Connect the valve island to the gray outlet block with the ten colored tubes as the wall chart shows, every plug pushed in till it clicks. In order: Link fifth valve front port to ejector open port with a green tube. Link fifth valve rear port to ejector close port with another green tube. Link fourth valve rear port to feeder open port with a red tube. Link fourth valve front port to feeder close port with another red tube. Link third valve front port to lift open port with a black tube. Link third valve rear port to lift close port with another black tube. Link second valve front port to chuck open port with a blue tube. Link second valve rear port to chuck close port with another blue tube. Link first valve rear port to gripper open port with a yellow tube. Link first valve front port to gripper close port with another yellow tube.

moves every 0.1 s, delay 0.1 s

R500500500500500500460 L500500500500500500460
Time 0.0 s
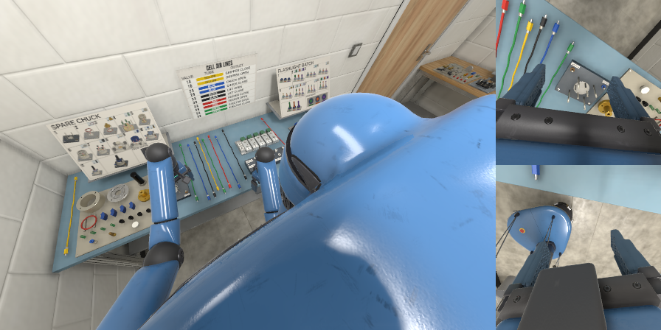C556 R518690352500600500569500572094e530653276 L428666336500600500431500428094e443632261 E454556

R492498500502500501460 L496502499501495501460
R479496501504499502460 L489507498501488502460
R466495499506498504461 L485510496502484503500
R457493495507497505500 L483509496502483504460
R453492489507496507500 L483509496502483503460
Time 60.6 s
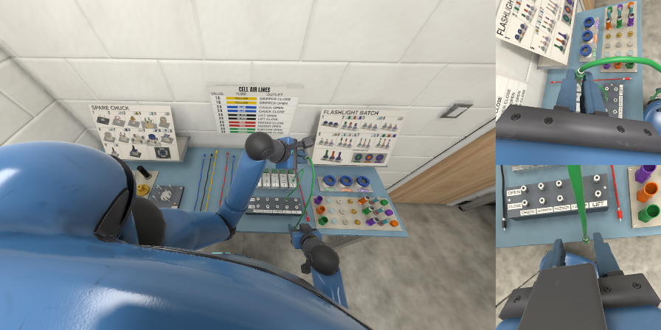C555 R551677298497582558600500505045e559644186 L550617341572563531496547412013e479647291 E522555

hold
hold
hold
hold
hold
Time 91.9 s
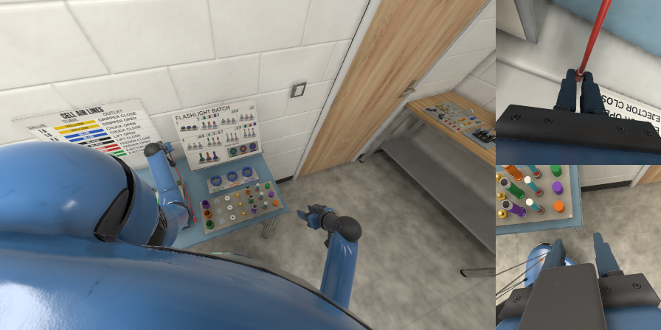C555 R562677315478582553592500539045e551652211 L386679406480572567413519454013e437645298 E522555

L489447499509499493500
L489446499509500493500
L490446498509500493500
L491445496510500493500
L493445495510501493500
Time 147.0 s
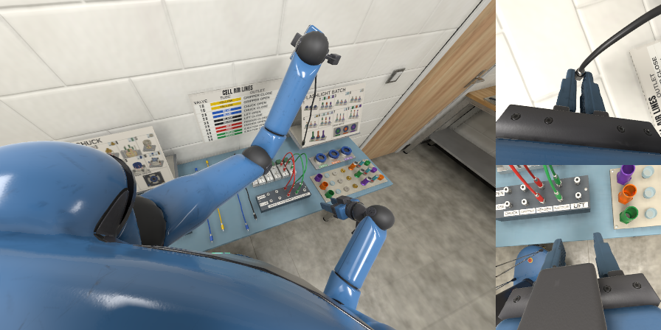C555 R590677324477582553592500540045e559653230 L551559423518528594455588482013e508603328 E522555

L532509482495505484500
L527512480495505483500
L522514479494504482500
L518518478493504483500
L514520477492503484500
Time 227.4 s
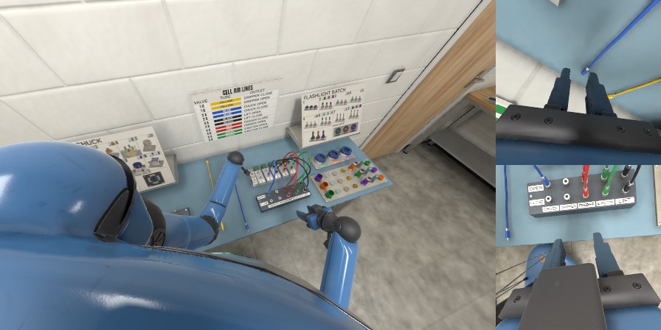C555 R561677315477582553592500540045e551652211 L479698394486584553420521444027e463650287 E522555

L485500509506509514500
L484505514505509513500
L484511519505509513500
L486516521504506509500
L490517520502503504500
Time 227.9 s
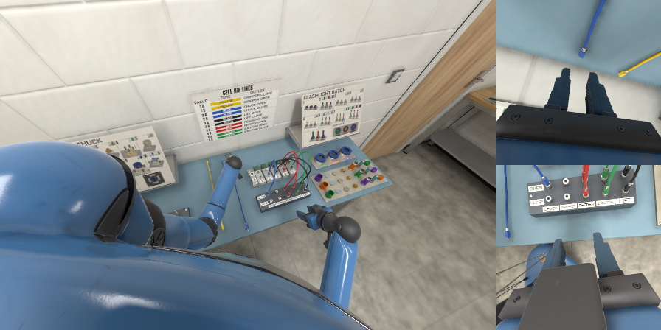C555 R561677315477582553592500540045e551652211 L470700401476573564408503462027e462651287 E522555

L495511512
hold
hold
hold
hold
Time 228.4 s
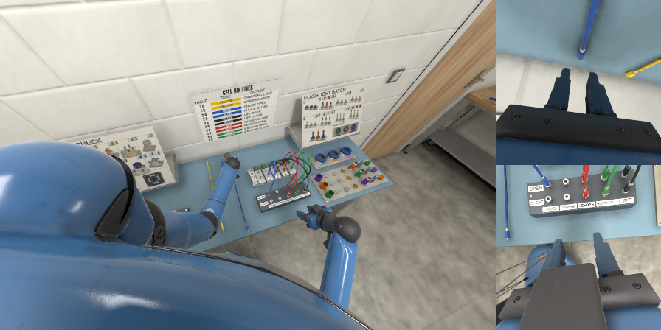C555 R561677315477582553592500540045e551652211 L467705406475571566407500464027e462649291 E522555

hold
L497510507500499501500
L495519513
L497520511500499500500
L499517505
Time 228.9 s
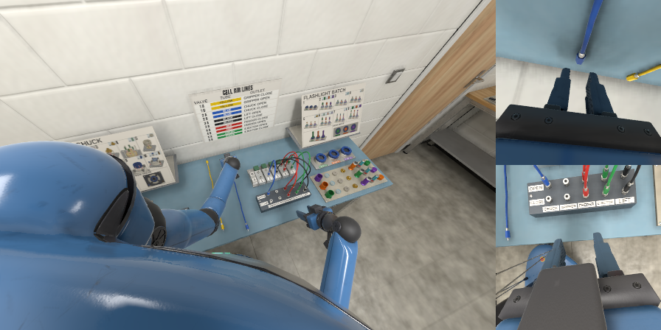C555 R561677315477582553592500540045e551652211 L466709409474570566407500464027e463648295 E522555

L499512501
L499507500
L500503499
hold
hold
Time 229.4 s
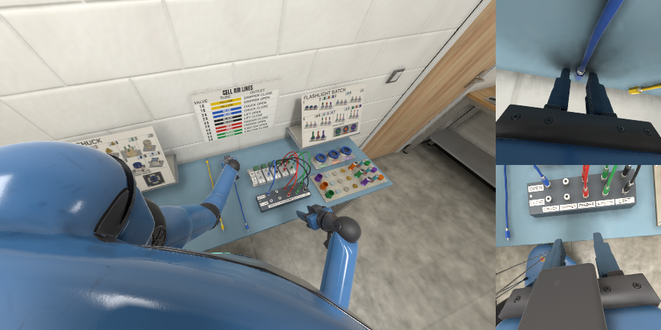C555 R561677315477582553592500540045e551652211 L466715411474570566407500463027e464647299 E522555

L500500500500500500474
hold
hold
hold
hold
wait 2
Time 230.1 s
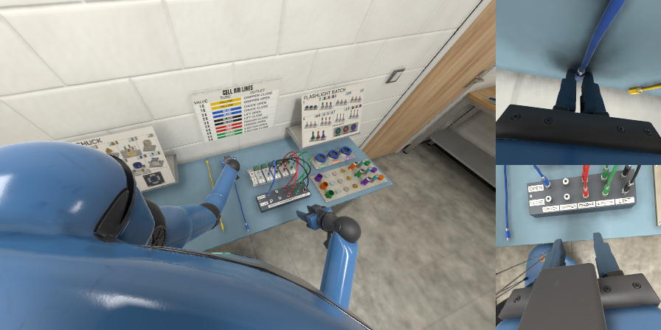C555 R561677315477582553592500540045e551652211 L466715411474570566407500463013e464647299 E522555

hold
L500490498500500499500
L501480496499499497500
L501477496499497495500
L500479496499496494500
L500483497498495493500
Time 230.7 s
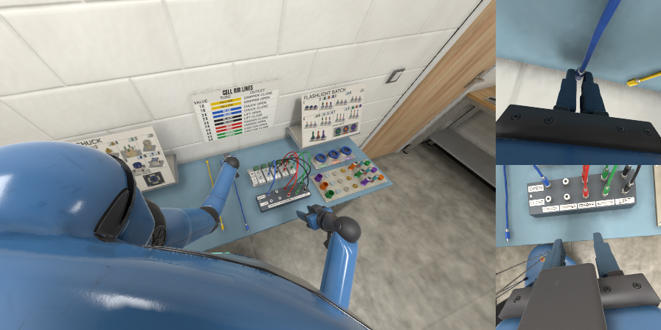C555 R561677315477582553592500540045e551652211 L466708409475572565408503461013e463648295 E522555

L501486498498495492500
L503484497498496491500
L505479493497497490500
L508472489497497488500
L511468487496498486500
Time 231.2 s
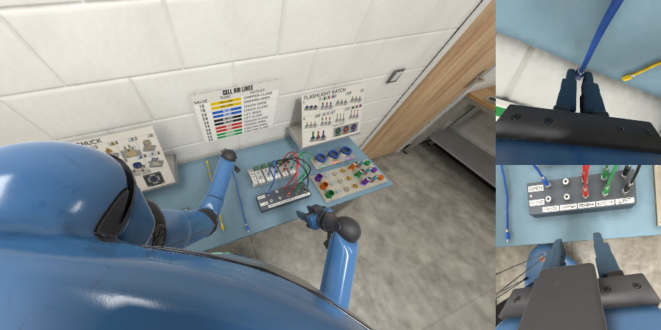C555 R561677314477582553592500540045e551652211 L468698407483578560413516454013e461649293 E522555

L512468487496498484500
L512471488496497482500
L512473488495496482500
L512473488495496482500
L512472488495496483500
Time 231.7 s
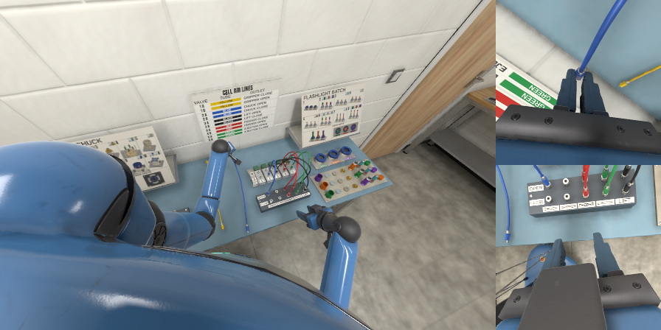C555 R561677315477582553592500540045e551652211 L473683401503584554423536448013e459650291 E522555

L512472487495496483500
L513470485495496482500
L513469484496496482500
L513468483496496482500
L514467483495496483500
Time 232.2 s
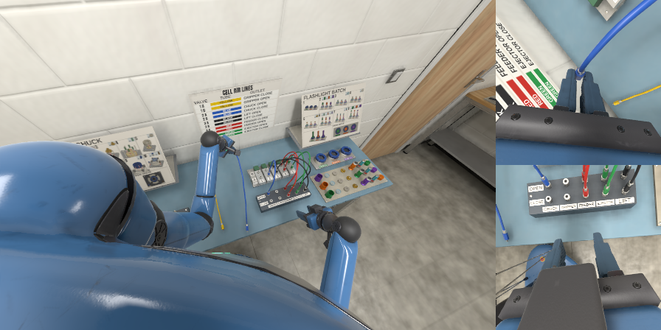C555 R561677315477582553592500540045e551652211 L481665392529583548445556438013e458650291 E522555

L515466482495496483500
L517465481495496483500
L519464480494495483500
L521464480494495484500
L524466480494495485500
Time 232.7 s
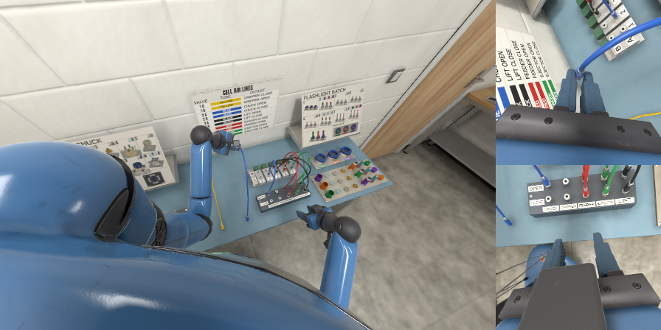C555 R561677315477582553592500540045e551652211 L489648382549575545467563430013e457650291 E522555

L527469480494494487500
L531473481494494489500
L533476483494494490500
L534479484494493492500
L536481485494492493500
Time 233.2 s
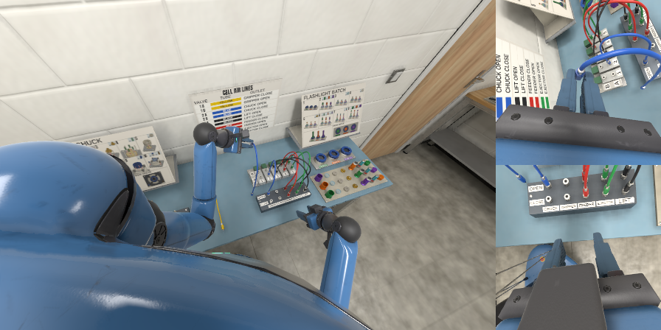C555 R561677315477582553592500540045e551652211 L506630371562565543493559420013e460650291 E522555

L539483486494492493500
L540485486494492494500
L537487486495492495500
L533489487496493496500
L528491488498494497500
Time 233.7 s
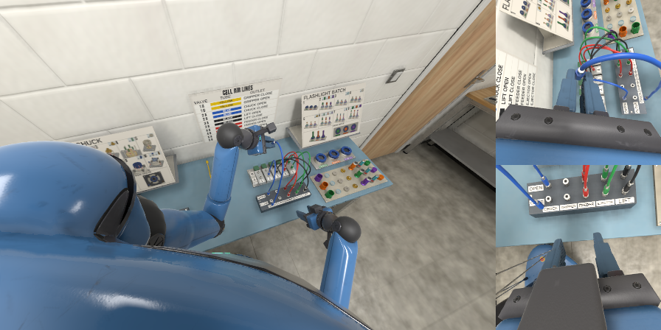C555 R561677315478582553592500540045e551652211 L527621362563563546513550414013e469648293 E522555

L524492488499494497500
L523493489500494498500
L523495490500495499500
L522497491499495500500
L519498493499496501500
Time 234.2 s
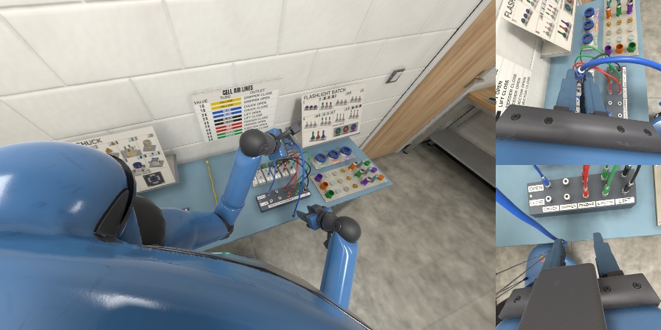C555 R561677315478582553592500540045e551652211 L541617356559562552525547415013e477647291 E522555

L511499496
L503499499500499500500
hold
hold
L499500500
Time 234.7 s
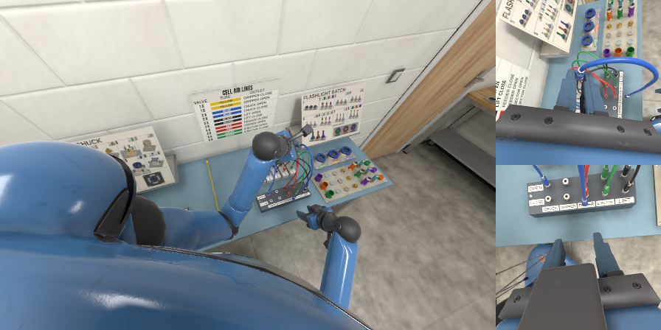C555 R561677315477582553592500540045e551652211 L546617354557563554528547416013e481646291 E522555

hold
hold
hold
hold
hold
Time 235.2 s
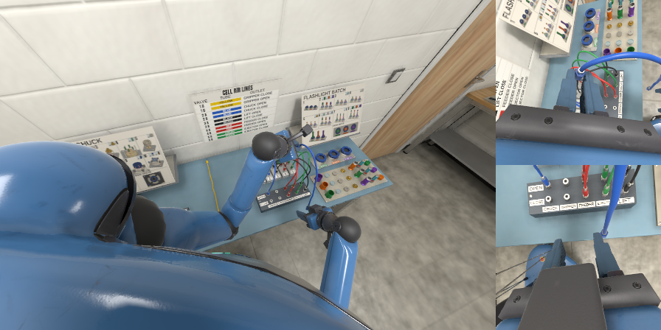C555 R561677315477582553592500540045e551652211 L546617355557563554528547416013e481646291 E522555

hold
hold
hold
hold
hold
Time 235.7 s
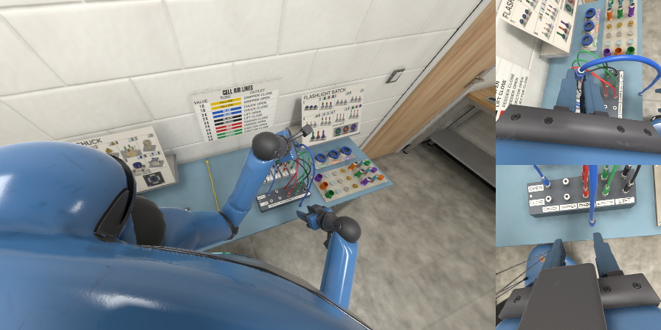C555 R561677315477582553592500540045e551652211 L546617355557563554528547416013e481646291 E522555

hold
hold
hold
hold
hold
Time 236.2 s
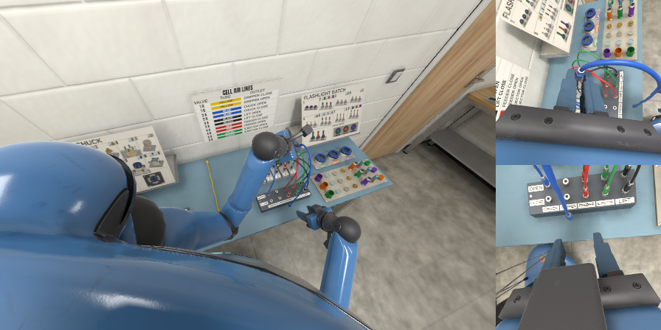C555 R561677315477582553592500540045e551652211 L546617355557563554528547416013e481646291 E522555

hold
hold
hold
hold
hold
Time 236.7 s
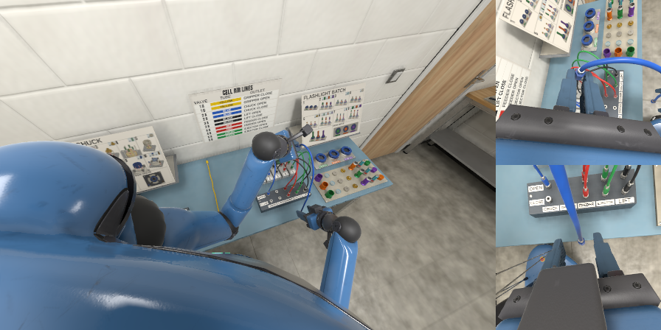C555 R561677315477582553592500540045e551652211 L546617355557563554528547416013e481646291 E522555

hold
hold
hold
hold
hold
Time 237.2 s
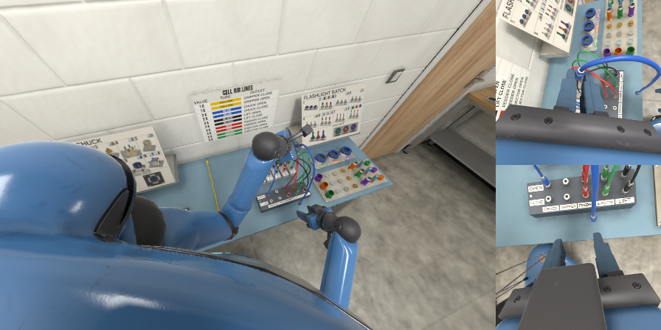C555 R561677315477582553592500540045e551652211 L546617355557563554528547416013e481646291 E522555

hold
hold
hold
hold
hold
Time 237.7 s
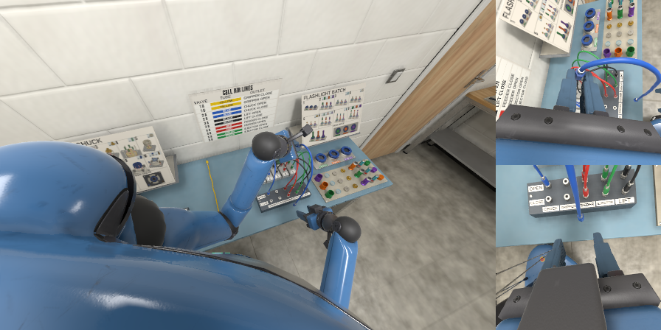C555 R561677315477582553592500540045e551652211 L546617355557563554528547416013e481646291 E522555

hold
hold
hold
hold
hold
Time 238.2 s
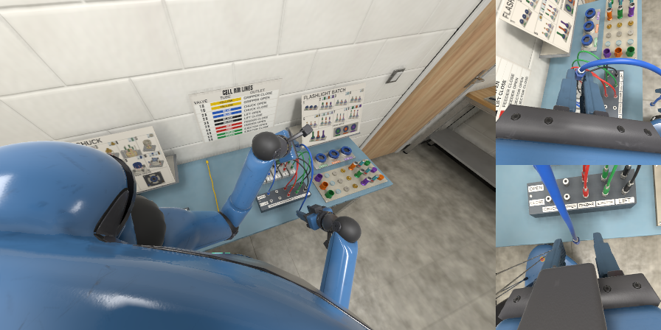C555 R561677315477582553592500540045e551652211 L546617355557563554528547416013e481646291 E522555

hold
hold
hold
hold
hold
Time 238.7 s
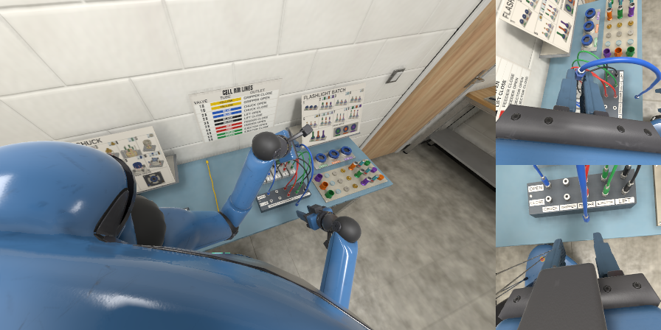C555 R561677315477582553592500540045e551652211 L546617355557563554528547416013e481646291 E522555

hold
hold
hold
hold
hold
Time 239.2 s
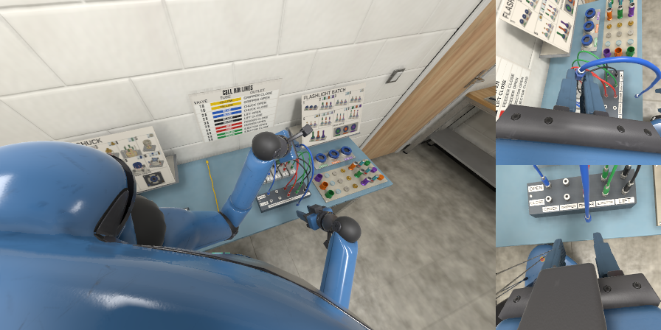C555 R561677315477582553592500540045e551652211 L546617355557563554528547416013e481646291 E522555

hold
hold
hold
hold
hold
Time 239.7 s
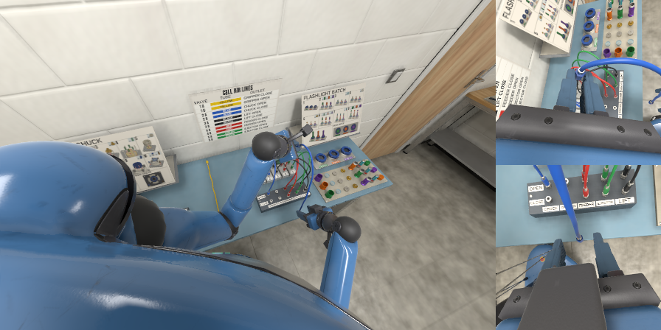C555 R561677315477582553592500540045e551652211 L546617355557563554528547416013e481646291 E522555

hold
hold
hold
hold
hold
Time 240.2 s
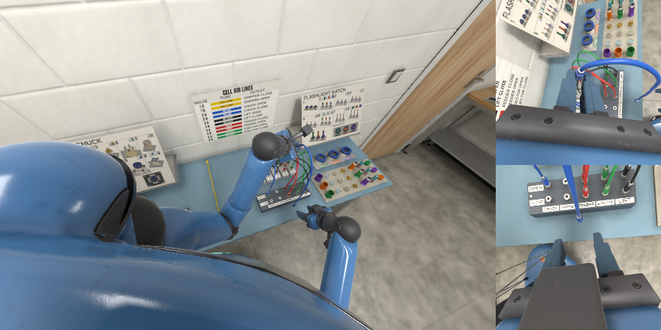C555 R561677315477582553592500540045e551652211 L546617355557563554528547416013e481646291 E522555

hold
hold
hold
hold
hold
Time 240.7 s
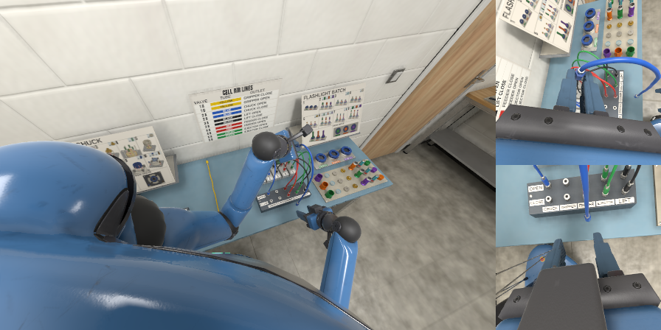C555 R561677315477582553592500540045e551652211 L546617355557563554528547416013e481646291 E522555

hold
hold
hold
hold
hold
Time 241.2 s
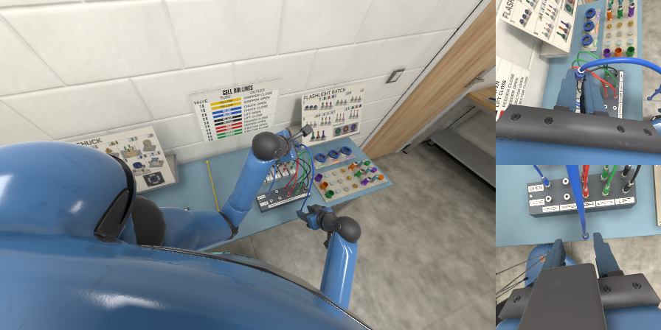C555 R561677315477582553592500540045e551652211 L546617355557563554528547416013e481646291 E522555

hold
hold
hold
hold
hold
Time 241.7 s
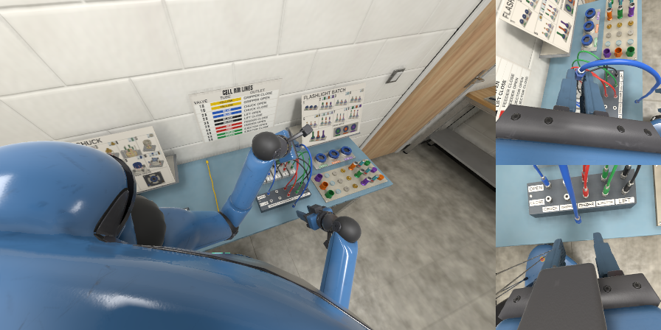C555 R561677315477582553592500540045e551652211 L546617355557563554528547416013e481646291 E522555

hold
hold
hold
hold
hold
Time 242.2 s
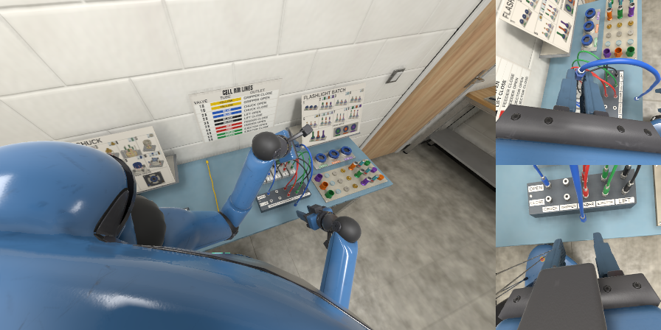C555 R561677315477582553592500540045e551652211 L546617355557563554528547416013e481646291 E522555

hold
hold
hold
hold
hold
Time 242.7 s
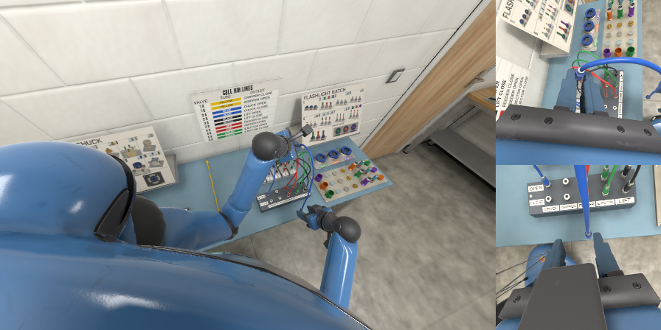C555 R561677315477582553592500540045e551652211 L546617355557563554528547416013e481646291 E522555

hold
hold
hold
hold
hold
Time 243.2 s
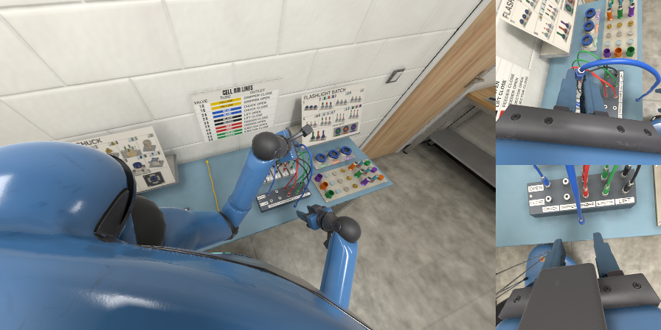C555 R561677315477582553592500540045e551652211 L546617355557563554528547416013e481646291 E522555

hold
hold
hold
hold
hold
